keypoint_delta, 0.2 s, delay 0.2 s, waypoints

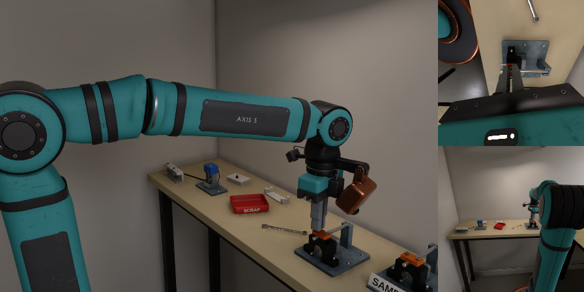R 208 438 798, 0 100 0, 67 0 74, 6. Camera 526, 0 31 95, 100 1 0

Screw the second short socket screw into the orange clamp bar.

R499500500499501523503501476
